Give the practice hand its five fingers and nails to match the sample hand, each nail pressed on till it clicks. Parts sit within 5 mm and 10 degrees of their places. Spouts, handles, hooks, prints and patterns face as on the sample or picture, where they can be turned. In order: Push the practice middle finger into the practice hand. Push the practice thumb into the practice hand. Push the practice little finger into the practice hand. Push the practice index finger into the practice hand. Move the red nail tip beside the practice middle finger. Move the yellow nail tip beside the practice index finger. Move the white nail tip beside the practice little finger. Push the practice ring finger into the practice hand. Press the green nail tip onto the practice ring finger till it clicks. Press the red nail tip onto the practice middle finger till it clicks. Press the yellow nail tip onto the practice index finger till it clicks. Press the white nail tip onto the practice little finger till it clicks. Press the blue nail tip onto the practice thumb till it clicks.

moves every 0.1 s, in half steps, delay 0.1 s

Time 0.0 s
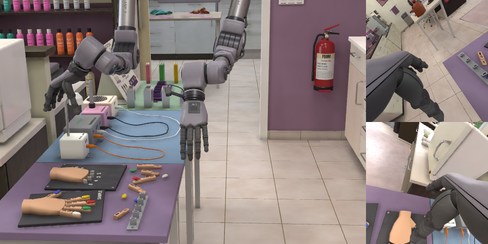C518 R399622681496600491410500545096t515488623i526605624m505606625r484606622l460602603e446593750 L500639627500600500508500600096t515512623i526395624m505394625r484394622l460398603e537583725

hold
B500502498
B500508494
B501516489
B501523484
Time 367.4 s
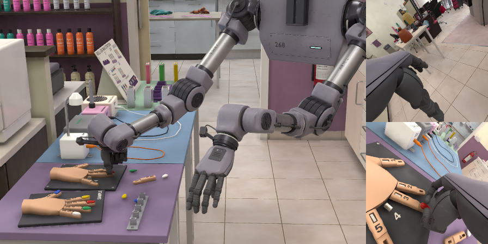C518 R436679682503600501513498599002t515533609i522555609m505545563r488543555l472540551e501616696 L509650564489599491548514587096t515512623i526395624m505394625r484394622l460398603e593619636

R503508501499500498500
hold
hold
hold
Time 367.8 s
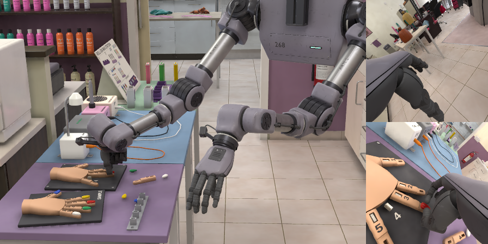C518 R436679682503600501513498599002t515533609i522555609m505545563r488543555l472540551e500616696 L509650564489599491548514587096t515512623i526395624m505394625r484394622l460398603e593619636

R503510501
hold
R504512501
hold
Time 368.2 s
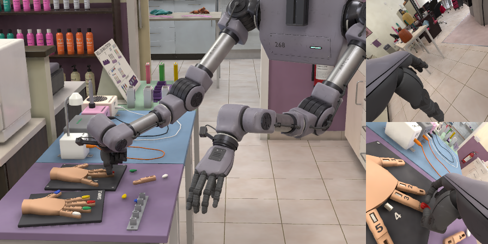C518 R435679682503600501513498599002t515533608i522555609m505545563r488543555l472540551e500616696 L509650564489599491548514587096t515512623i526395624m505394625r484394622l460398603e593619636

R505512503t504515493i499488494
Rt504516492i499487493
hold
hold
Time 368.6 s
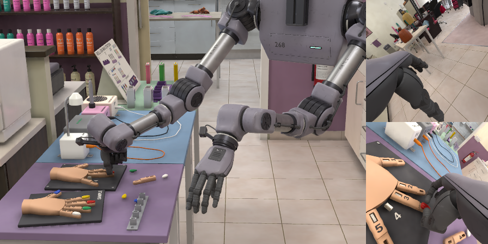C518 R435679682503600501513498599002t514533608i522555609m505545563r488543555l472540551e501616696 L509650564489599491548514587096t515512623i526395624m505394625r484394622l460398603e593619636

Rt506523487i499482488r500500501
Rt506527483i498478484
hold
Rt507528483
Ri498477483r500500499
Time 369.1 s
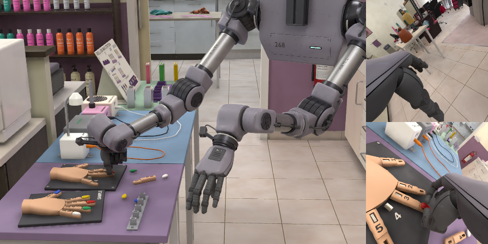C518 R435679682503600501513498599002t514533609i522555609m505545563r488543556l472540551e501616696 L508650564489599491548514587096t515512623i526395624m505394625r484394622l460398603e593619636

hold
hold
R505514503501500496500
R505516503
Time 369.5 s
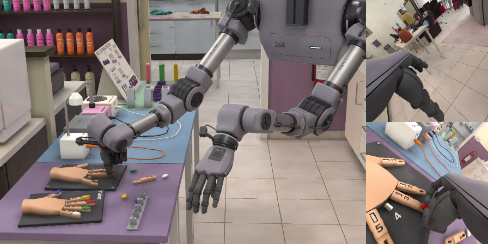C518 R435679682504600501513498599002t514533609i522555609m505545563r488543555l472540551e500616695 L509650564489599491548514587096t515512623i526395624m505394625r484394622l460398603e593619636

R507518502500500494500
R507518502500500494500
R507518502500500494500
R507518502500500494500t507529479i498480488
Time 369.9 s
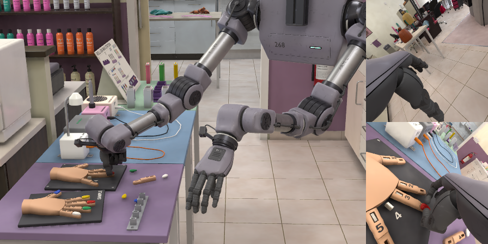C518 R435679682507600501513498599001t514532610i521552605m505545563r488543555l472540551e499614694 L508650564489599491548514587096t515512623i526395624m505394625r484394622l460398603e593619636

Ri498483492
Rt505525484i499484493
Rt505522487i499487495m500500501r500500501
Rt504519489i499489497r500499502l500500501
Rt503516491i499492499m500500502l500499501
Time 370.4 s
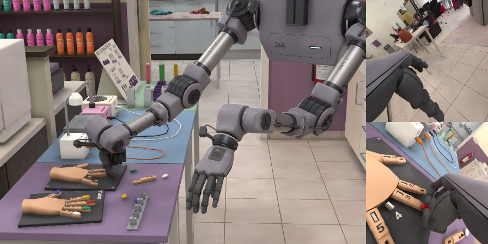C518 R435680682508600501514498599001t514532610i521551604m505545563r488543556l472540551e498613693 L508650564489599491548514587096t515512623i526395624m505394625r484394622l460398603e593619636

R507514502t503513493i500495501m500499503r500499502l500499502
R506510500t503510496i500498503m500499503r500499503l500499502
R506508500t502507497i500500504m500499503r500499503l500499503
R504506501m500500503r500499503
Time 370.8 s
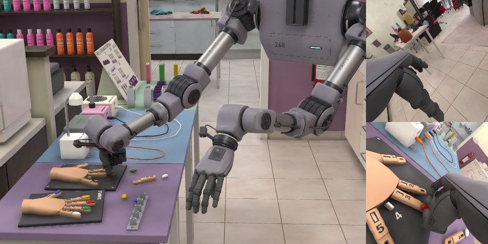C518 R435679682508600501514498599001t514531610i521551604m505544566r488541559l473539554e498613693 L509650564489599491548514587096t515512623i526395624m505394625r484394622l460398603e593619636

R504504501m500500503r500500502l500499502
R504502501t502508496i500499502r500500502
R501500502i500497500
R501498502t502508497i500496499
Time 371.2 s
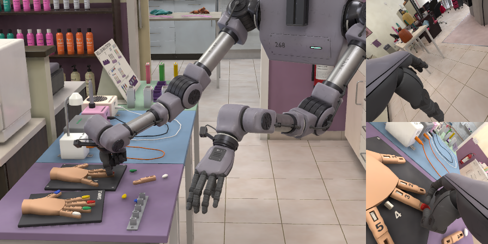C518 R436679682509600501513498599001t514532609i521552607m505544570r489541562l473538556e498613693 L509650564489599491548514587096t515512623i526395624m505394625r484394622l460398603e593619636

R501496502
R501494502t502509496i499495497
R498494501
R497494499t503510495i500494496r500500499
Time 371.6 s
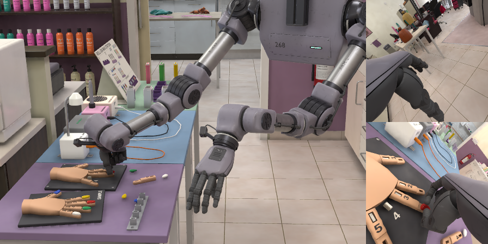C518 R436678682509600501513497599001t514532610i521552607m505544570r489541562l473538556e498613694 L509650564489599491548514587096t515512623i526395624m505394625r484394622l460398603e593619636

hold
Rt503512495i499493497m500500499l500501499
hold
Rt503513494i499493497r500500499
